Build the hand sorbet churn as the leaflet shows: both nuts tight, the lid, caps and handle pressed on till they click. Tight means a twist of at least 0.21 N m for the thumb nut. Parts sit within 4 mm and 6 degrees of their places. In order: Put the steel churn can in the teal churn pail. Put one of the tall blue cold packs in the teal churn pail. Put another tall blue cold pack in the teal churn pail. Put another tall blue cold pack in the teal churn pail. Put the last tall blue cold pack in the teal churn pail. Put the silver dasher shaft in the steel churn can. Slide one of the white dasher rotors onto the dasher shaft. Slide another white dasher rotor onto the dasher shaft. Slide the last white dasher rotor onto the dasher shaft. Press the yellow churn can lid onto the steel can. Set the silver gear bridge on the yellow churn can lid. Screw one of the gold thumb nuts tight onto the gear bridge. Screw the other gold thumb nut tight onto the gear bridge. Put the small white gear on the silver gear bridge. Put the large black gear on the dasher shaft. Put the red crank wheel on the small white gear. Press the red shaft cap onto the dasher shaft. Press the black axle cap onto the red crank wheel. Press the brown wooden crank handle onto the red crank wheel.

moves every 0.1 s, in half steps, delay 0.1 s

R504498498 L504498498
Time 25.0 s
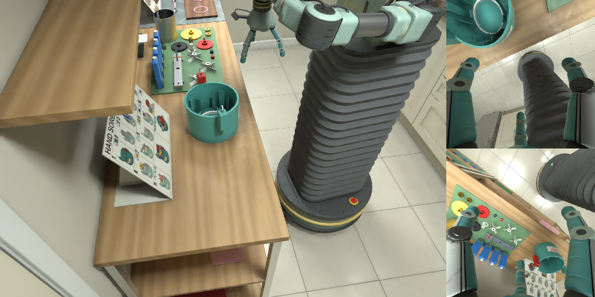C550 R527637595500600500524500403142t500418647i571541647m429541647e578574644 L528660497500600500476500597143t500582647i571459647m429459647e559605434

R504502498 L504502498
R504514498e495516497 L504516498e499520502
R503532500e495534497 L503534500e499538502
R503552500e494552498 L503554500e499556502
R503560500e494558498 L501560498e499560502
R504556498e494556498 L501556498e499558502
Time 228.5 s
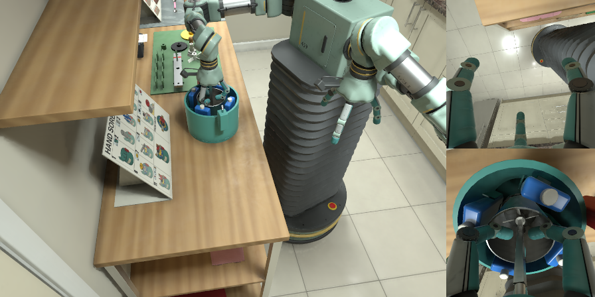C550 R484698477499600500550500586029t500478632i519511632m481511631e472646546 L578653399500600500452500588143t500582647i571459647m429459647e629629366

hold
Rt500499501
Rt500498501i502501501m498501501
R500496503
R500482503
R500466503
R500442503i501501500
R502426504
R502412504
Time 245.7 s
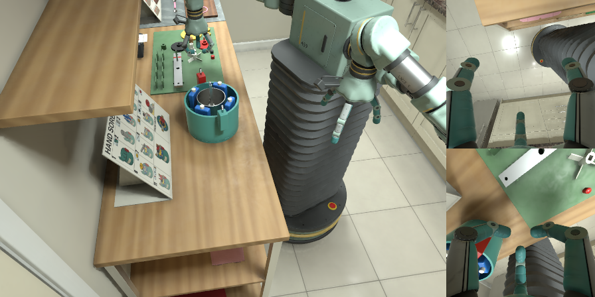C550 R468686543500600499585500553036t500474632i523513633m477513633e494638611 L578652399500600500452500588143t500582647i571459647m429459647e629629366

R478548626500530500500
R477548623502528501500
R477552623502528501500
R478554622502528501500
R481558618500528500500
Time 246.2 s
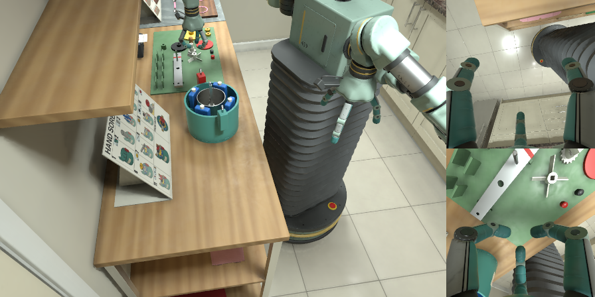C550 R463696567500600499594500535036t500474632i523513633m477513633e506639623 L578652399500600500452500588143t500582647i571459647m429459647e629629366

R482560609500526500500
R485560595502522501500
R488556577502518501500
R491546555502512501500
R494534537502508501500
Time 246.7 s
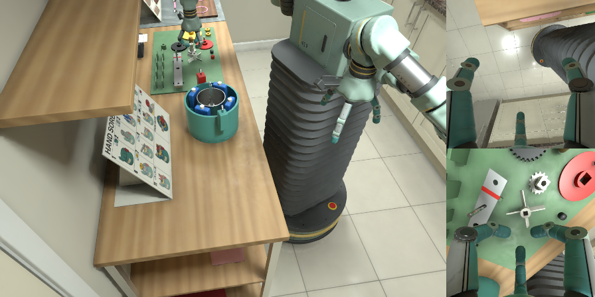C550 R458711591500600500599500516036t500474632i523513633m477513633e516639630 L578652400500600500452500588143t500582647i571459647m429459647e628629366

R498518520
hold
R503500502499502502500
hold
hold
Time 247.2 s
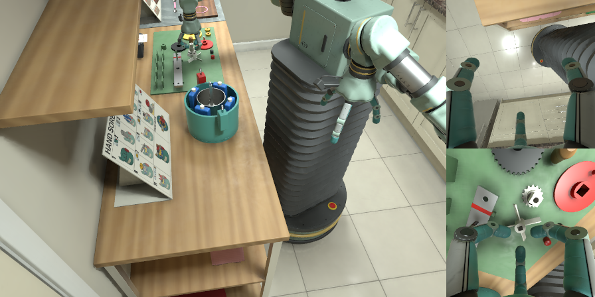C550 R457715595500600500599500513036t500474632i523513633m477513633e516639630 L578652399500600500452500588143t500582647i571459647m429459647e628629366

R503496500500500500500
hold
R501496498
R501498498
R502512497
R503526495
R503540495
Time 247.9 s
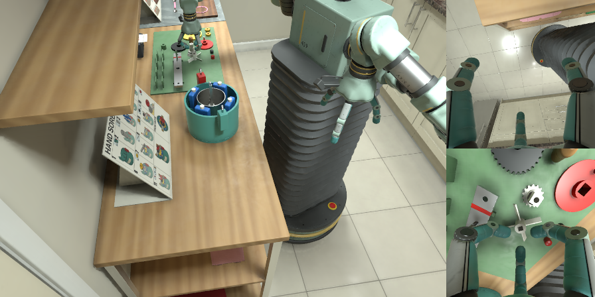C550 R457717594500600500599500513036t500474632i523513633m477513633e516639630 L578652399500600500452500588143t500582647i571459647m429459647e628629366

R502542494
R502538497
R501528498
R502516501
hold
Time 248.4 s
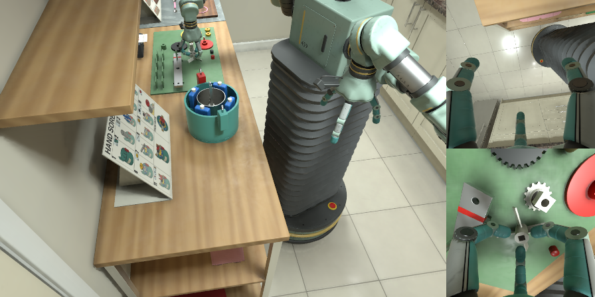C550 R457724594500600500599500513036t500474632i523513633m477513633e514640628 L578652399500600500452500588143t500582647i571459647m429459647e628629366

hold
Rt500505500i496498500m504498500
Rt500512500i490494500m510494500
Rt500505498i493496497m507496497
Rt500500501i498499500m502499500
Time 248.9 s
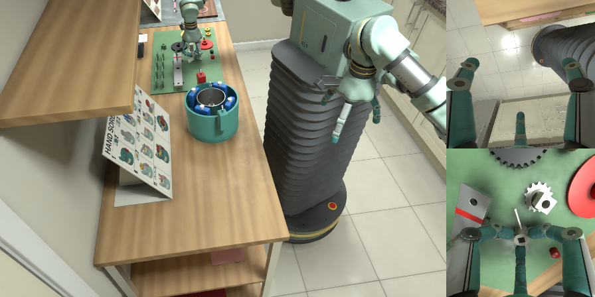C550 R457725594500600500599500513021t500482632i516510633m484509633e514641628 L578652399500600500452500588143t500582647i571459647m429459647e628629366

Rt500501499i495497497m506497497
Rt500511494i484491489m516491489
Rt500518487i476486479m524487479
Rt500519486i475486477m524487477
Rt500518487
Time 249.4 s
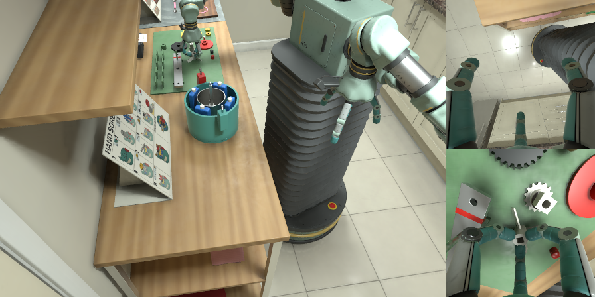C550 R457725594500600500599500513018t500482631i515508631m485508631e514641628 L578652399500600500452500588143t500582647i571459647m429459647e628629366

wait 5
R504496498
R505496496
hold
hold
hold
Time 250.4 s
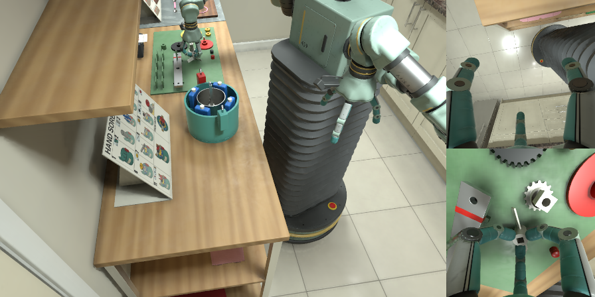C550 R457725593500600500599500513018t500482631i515509631m485508631e514641628 L578652399500600500452500588143t500582647i571459647m429459647e628629366

R501484498
R503468492500498500500
R508448479500496500500
R515436464500490500500
R523426440500484500500
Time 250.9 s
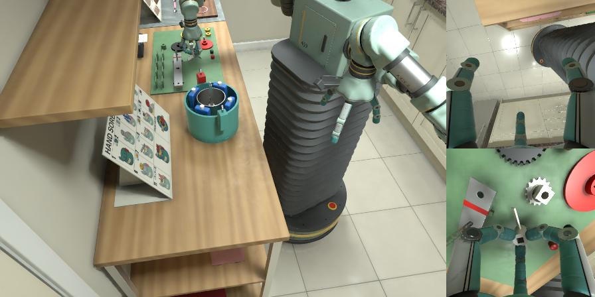C550 R458718591500600500599500515018t500482631i515509631m485508631e515639629 L578652400500600500452500588143t500582647i571459647m429459647e628629366

R530420423500480500500
R535418405500476500500
R538420397500474500500
R541426389500470500500
R540430387498470499500
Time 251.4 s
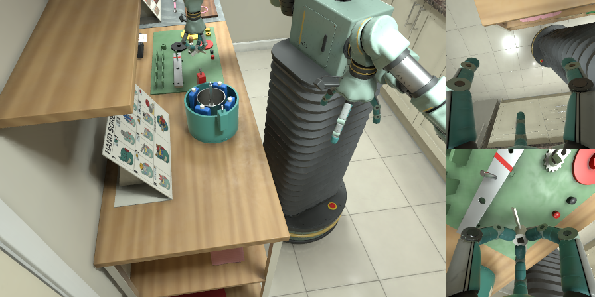C550 R466701571499600500595501533018t500482631i515509631m485508631e510639626 L578652399500600500452500588143t500582647i571459647m429459647e628629366

R542432385498470499500e435500450 Le500500500
R540434384498470499500e426496441
R541438382500468500500e418490428
R541442382500468500500e417490417
R541444379500468500500e417486405
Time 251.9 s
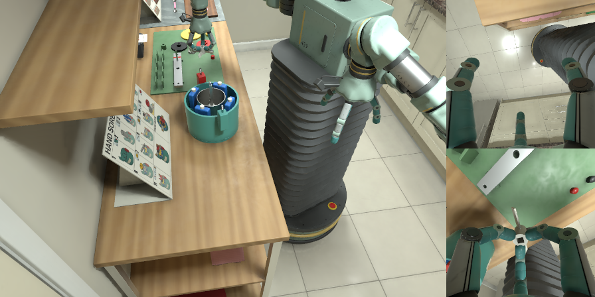C550 R474688546499600499584501554018t500482631i515509631m485508631e495639613 L578652399500600500452500588143t500582647i571459647m429459647e629628366

R541444379498468499500e420478398
R539448378498468499500e423476387
R537450377500468500500
R534452375499468502500
R532458374499468502500
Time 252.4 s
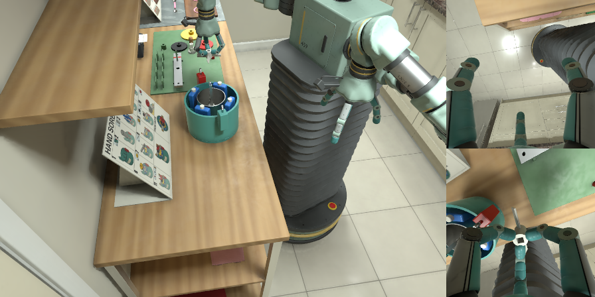C550 R482678522499600499571501571018t500482631i515509631m485508631e482635593 L578652399500600500452500588143t500582647i571459647m429459647e629628366

R531464373498468499500
R527470370500468500500
R522478371500468500500t500517488i475486476m525487477
R517486375499470502500
R509496389499472502500
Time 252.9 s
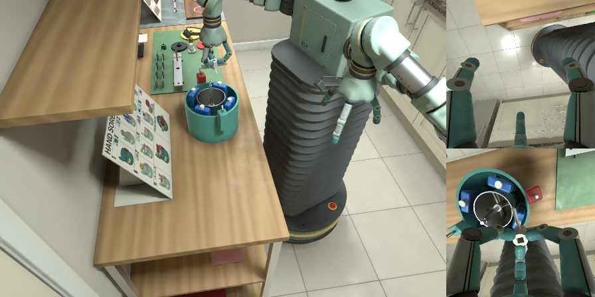C550 R488671490499600500550501587018t500482631i515509631m485508631e472627557 L578653399500600500452500588143t500582647i571459647m429459647e629628366

R505502406499478502500
R501506430497482500500
R500506451497488500500
R498504474
R500500490
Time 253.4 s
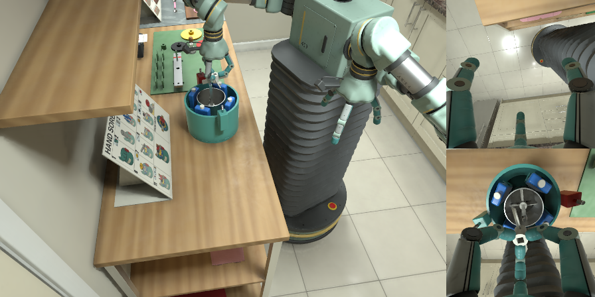C550 R489672474499600499538501593018t500482631i515509631m485508631e472626542 L578653399500600500452500588143t500582647i571459647m429459647e629628366

hold
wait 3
R502498504
R501498506
hold
R501498506
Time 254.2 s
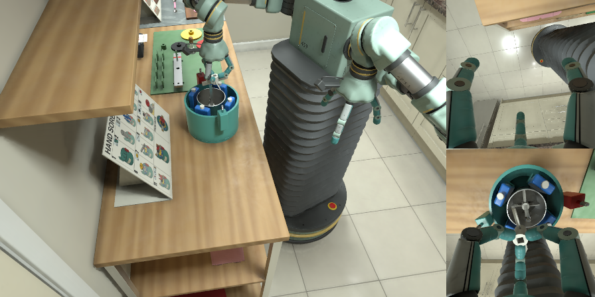C550 R489672474499600499538502593018t500482631i515509631m485508631e472626542 L578653399500600500452500588143t500582647i571459647m429459647e629629366

hold
Rm526488477
hold
R495498507500502500500
R485500514500510500500
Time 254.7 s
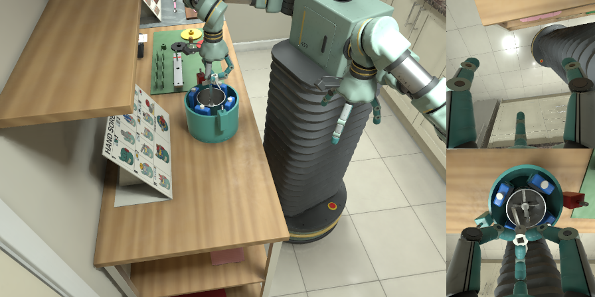C550 R489672474499600499538502593018t500483631i515509631m485508631e472626542 L578653399500600500452500588143t500582647i571459647m429459647e629629366

R477502518500514500500
R476502520500516500500
R482504515
R491504509500506500500
R498506503
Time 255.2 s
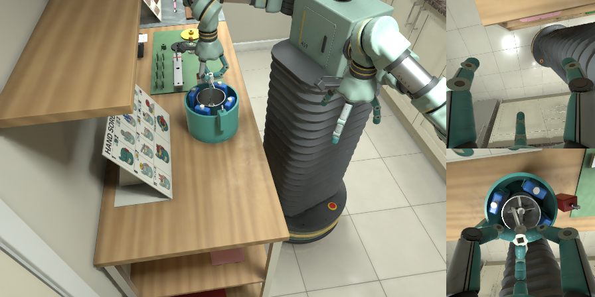C550 R484673477499600499546502589018t500482631i515509631m485508631e472627546 L578652399500600500452500588143t500582647i571459647m429459647e629628366

R500506503
R500508503
R502508504
R502508504
R502508504
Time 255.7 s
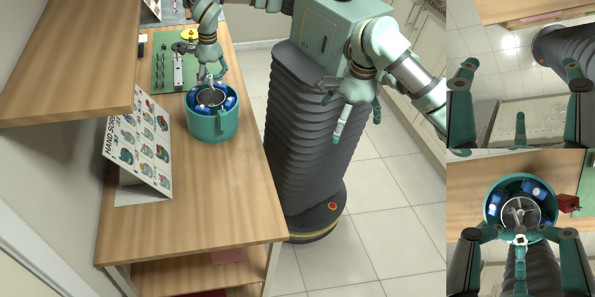C550 R484675477499600499546501589018t500482631i515509631m485508631e472629546 L578653399500600500452500588143t500582647i571459647m429459647e629629366

R500508503
R500508503
Rt500516489i475486475m526488476
R502502504
hold
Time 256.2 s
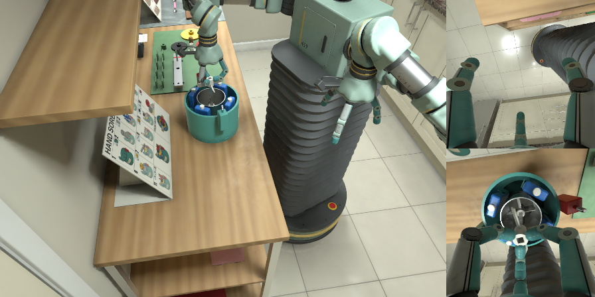C550 R484677477499600499546502589018t500482631i515508631m486508631e472630546 L578653399500600500452500588143t500582647i571459647m429459647e629629366

hold
hold
R500516503e499520494
R500534503
R502560504
R500572503
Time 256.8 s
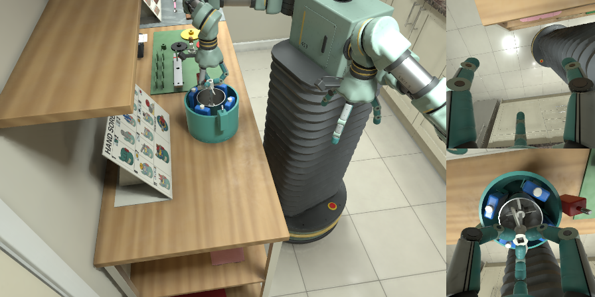C550 R484683477499600499546502589018t500482631i515508631m486508631e471634546 L578653399500600500452500588143t500582647i571459647m429459647e629629366

R502574504
R500566503
R502552504
R502540504
R502522504
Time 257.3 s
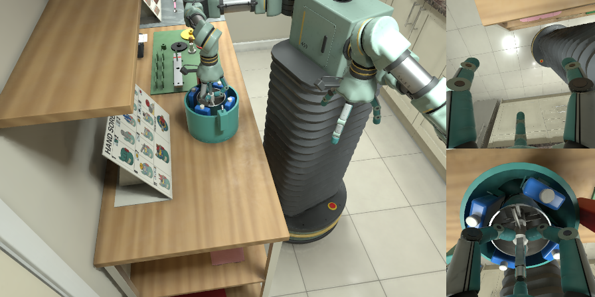C550 R484697477499600499546501589018t500482631i515508631m486508631e471643547 L578652399500600500452500588143t500582647i571459647m429459647e629629366

hold
R500500503
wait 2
Rt500509495i485492489m515493489
Rt500501500i499500500m501500500
R500496503t500498500i501501500m499501500
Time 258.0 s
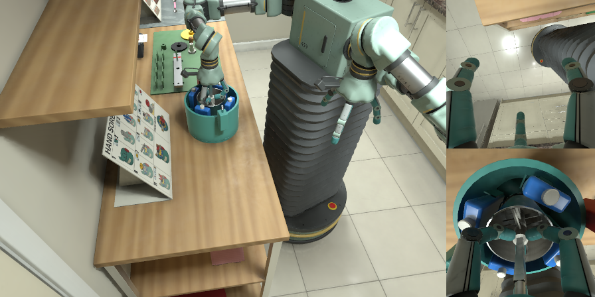C550 R484698477499600499546502589019t500482632i515508632m486508632e471644547 L578653399500600500452500588143t500582647i571459647m429459647e629629366

Rt500497500i502501500m498501500
Rt500496499i503501499m497501499
Rt500496500i503501500m497502500
Rt500498500i503502500m497502500
Rm497502501
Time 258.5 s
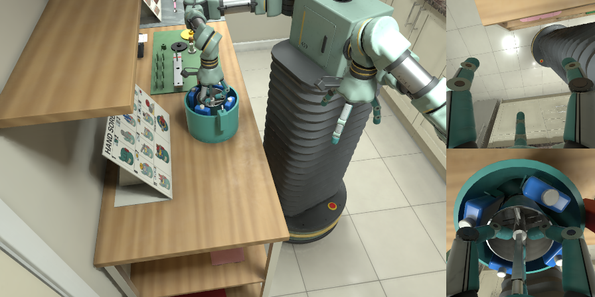C550 R484698477499600499546502589028t500477632i519510632m482511632e471644547 L578653399500600500452500588143t500582647i571459647m429459647e629629366

Rt500499501i501501501
Ri501501501
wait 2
R502490504i502501501
R502476504
R502456504501500498500
R502436504i500500499
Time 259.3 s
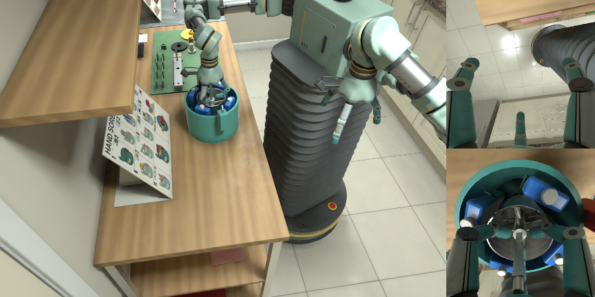C550 R484696477499600499546502589032t500476633i521512633m480512632e471642547 L578653399500600500452500588143t500582647i571459647m429459647e629629366

R500422503
R502412501
R499416509501500498500t500496500i503502500m496502500
R497426522501502498500
R491442545501504498500
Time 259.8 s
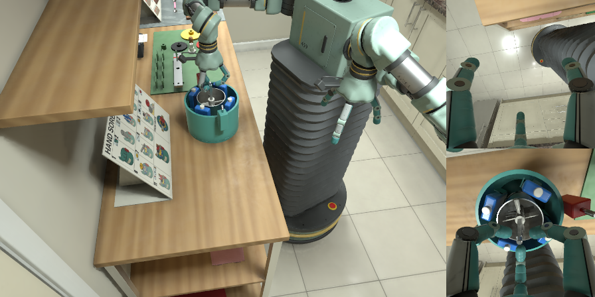C550 R484681477500600500546500589033t500475633i521512632m479512632e472632546 L578653399500600500452500588143t500582647i571459647m429459647e629629366

R486458568500508500500e503482558
R482472595500510500500e505494587
R478484614500514500500
R476494628500514500500
R476502632500516500500
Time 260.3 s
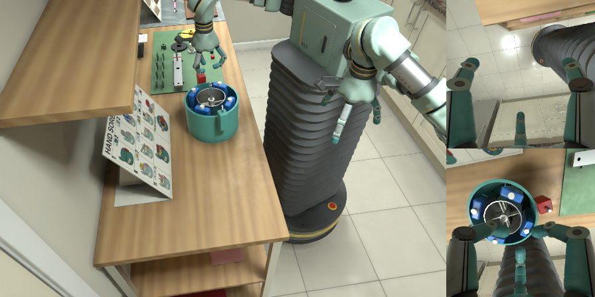C550 R480672495500600500552500585039t500472633i524514632m476514632e473628567 L578652399500600500452500588143t500582647i571459647m429459647e629629366

R477510633500516500500
R477514633500516500500
R477518633500514500500
R477518633503514500500
R479520632503514500500
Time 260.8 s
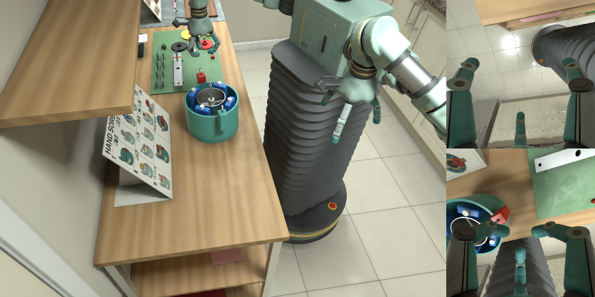C550 R475675521500600499561501579039t500472633i524514632m476514632e480630590 L578652399500600500452500588143t500582647i571459647m429459647e629629366

R479522632503516500500
R479524632500516500500
R479524632500516500500
R480524630500514500500
R478524629502514501500
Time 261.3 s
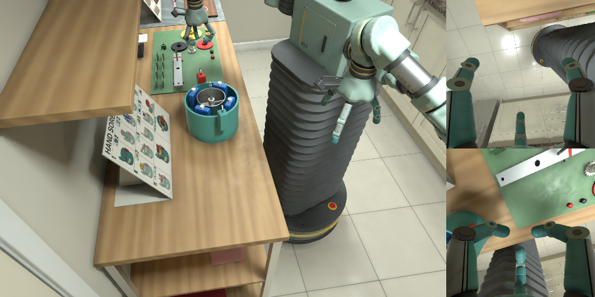C550 R469680552501600499570500571039t500472633i524514632m476514632e499635617 L578652399500600500452500588143t500582647i571459647m429459647e629629366

R478526629502514501500
R478528629502516501500
R478528629502516501500
R480528630500514500500
R480528630500514500500
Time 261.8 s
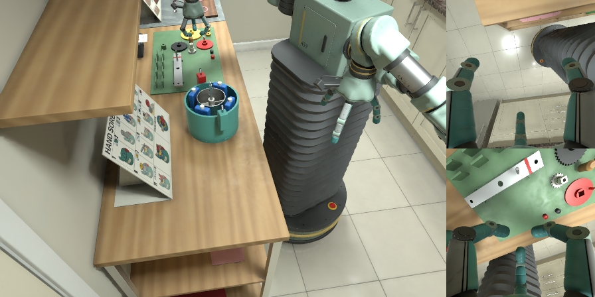C550 R463687580500600500578500563039t500472633i524514632m476514632e515638629 L578652399500600500452500588143t500582647i571459647m429459647e629629366

R480530630502514501500
R479530627502516501500
R479530627502516501500
R479532627502514501500e519506511
R479536627502514501500e510506507
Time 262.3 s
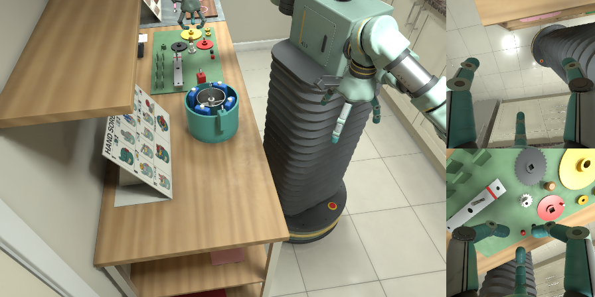C550 R457694608501600499585500553039t500472633i524514632m476514632e523638633 L578652399500600500452500588143t500582647i571459647m429459647e628629366

R480538625502514501500e502506501
R482540624502514501500e491504496
R481544621502514501500
R482550617502514501500
R484550603502512501500
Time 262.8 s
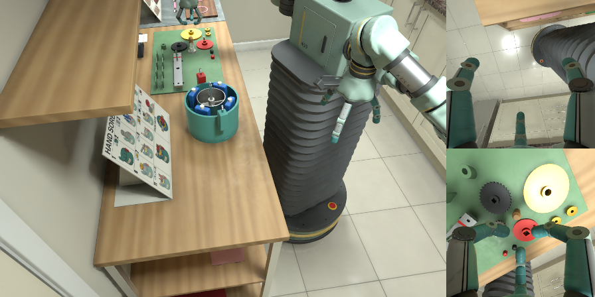C550 R452704635501600499590499544040t500472633i524514632m476514632e521639632 L578652400500600500452500588143t500582647i571459647m429459647e628629366

R488550587502510501500
R490544564502508501500
R493538544
R498524528
hold
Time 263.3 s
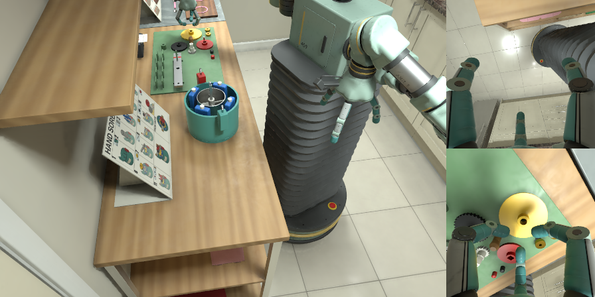C550 R449714651501600500592499538040t500472633i524514632m476514632e513641628 L578652400500600500452500588143t500582647i571459647m429459647e628629366

R502500504
hold
hold
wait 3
R503496495
hold
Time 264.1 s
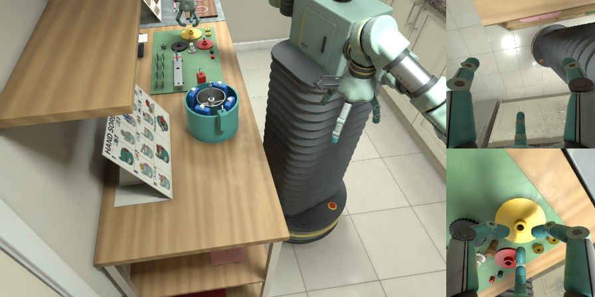C550 R448715653501600500592499538040t500472633i524514632m476514632e512642627 L578652400500600500452500588143t500582647i571459647m429459647e628629366

R503496495
hold
hold
hold
R503512500499502502500
R504530501
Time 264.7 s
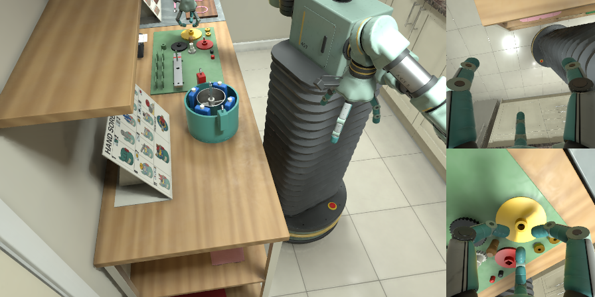C550 R449716652500600500592500538040t500472633i524514632m476514632e513642628 L578652400500600500452500588143t500582647i571459647m429459647e628629366

R504546501500502503500
R504552501
R503544500
R503534500
hold
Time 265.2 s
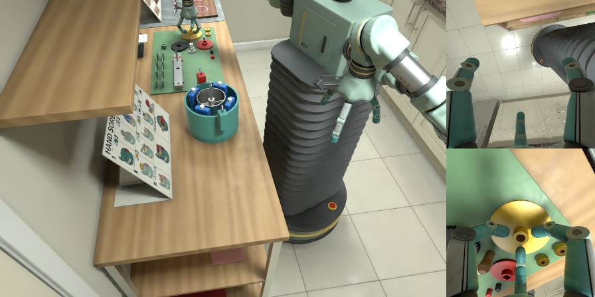C550 R449725652500600500593500537040t500472633i524514632m476514632e511644626 L578652400500600500452500588143t500582647i571459647m429459647e628629366

R504506498
hold
Rt500506500i497498500m503498500
Rt500512500i490494500m510494500
Rt500506498i494496497m507496497
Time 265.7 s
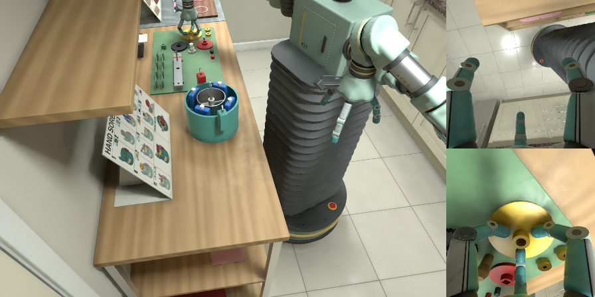C550 R449727652499600500593501537031t500478633i521512632m479512633e510644626 L578652400500600500452500588143t500582647i571459647m429459647e628629366

Rt500501500i498499500m502499500
Rt500499499i497499499m503499499
Rt500508495i486493492m514492492
Rt500516489i477487482m523487482
Rt500518487i476486478m524486478
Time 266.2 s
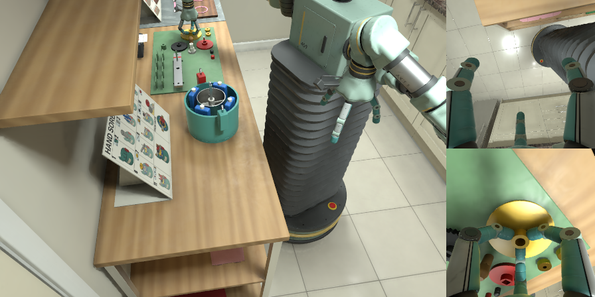C550 R449727652499600500593501537022t500480631i516509631m484509631e510644626 L578652400500600500452500588143t500582647i571459647m429459647e628629366

hold
hold
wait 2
R503480500t500515490i479488482m521488483
R505462496
R509440487499498502500
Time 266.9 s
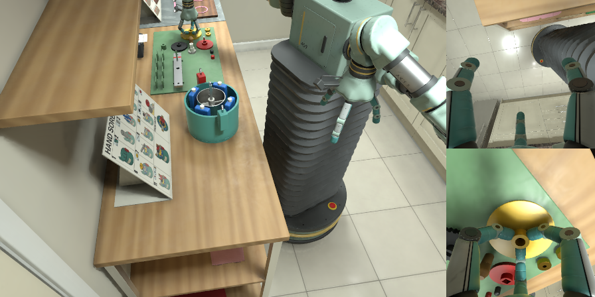C550 R449726652499600500593500537022t500481631i516509631m484509631e510644626 L578652400500600500452500588143t500582647i571459647m429459647e628629366

R515426472497496500500t500514491i480489484m519489485
R523416450498492499500t500512492i482490486m517490487
R529414427500490497500
R534422406500488497500t500513491i481489485m518489485
R537432392501486496500t500515490i479488482m521488483
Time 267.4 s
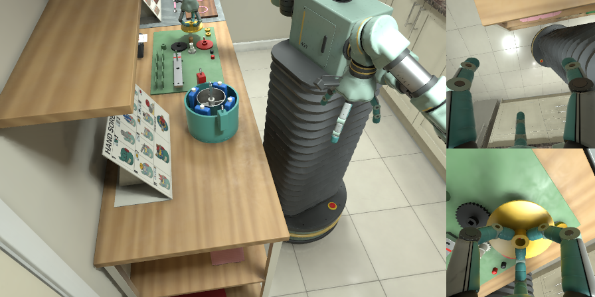C550 R453709641500600500590500543022t500481631i516509631m484509631e523639633 L578652400500600500452500588143t500582647i571459647m429459647e628629366

R539444381501486496500t500517488i476486479m523487480
R538454376502486497500t500518487i475486478m524486479
R538462373502486497500e507500505
R539464371502486497500e492504497
R537466370501486496500e481506492
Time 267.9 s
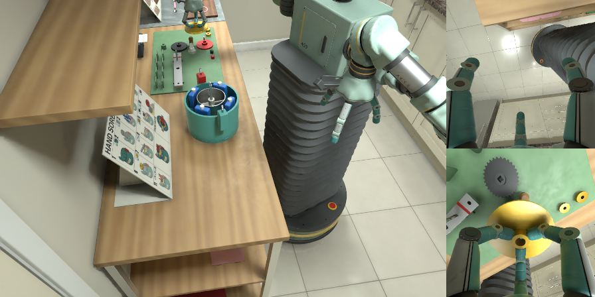C550 R462699614502600502585498552022t500481631i516509632m484509631e528637635 L578652399500600500452500588143t500582647i571459647m429459647e628629366

R537468370501486496500
R537470370501486496500t500517488i476486479m523487480
R537470370502486497500t500515489i478487481m521487482
R536468372502486497500t500516489
R535468370500486497500t500516488i477487479m522487480
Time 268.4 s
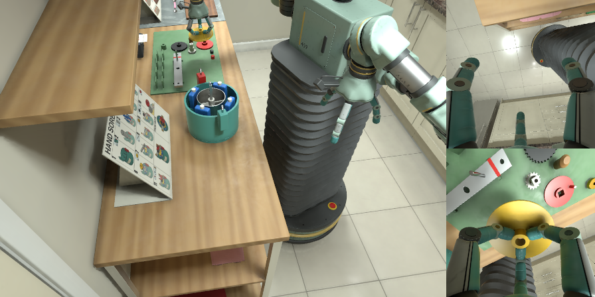C550 R469693589504600504580495560022t500481632i516509632m484509631e522637633 L578652399500600500452500588143t500582647i571459647m429459647e628629366

R536466372500486497500t500513491i480489484m518489485
R536466372500486497500t500512492i482490486m516490487
R535466373500486497500
R534466372498488499500t500514490i480489483m519489484e410498427 Le497500500
R534464372498488499500
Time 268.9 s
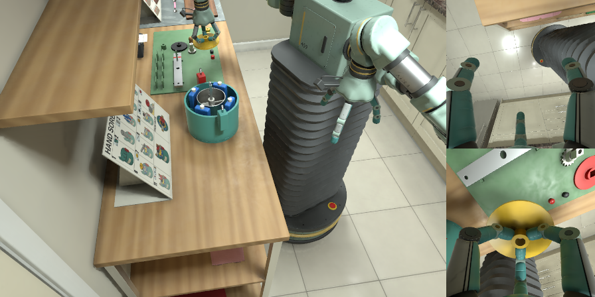C550 R478686558505600505573493568022t500480632i516509632m484509631e502639619 L578652399500600500452500588143t500582647i571459647m429459647e628629366

R534462375497488500500i479488483
R535460373496486499500m519488484
R537462374496486499500
R537462374496486502500
R537464374495486504500
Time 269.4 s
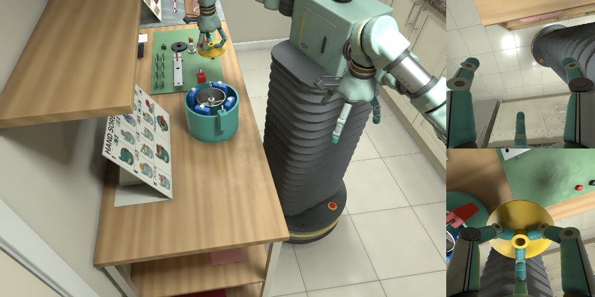C550 R485678531504600503565495575022t500480632i516509632m484509631e484637597 L578652399500600500452500588143t500582647i571459647m429459647e628629366

R538466376494486505500
R540468374494486505500
R540472374495488507500
R538478373495488507500
R537488374497488505500
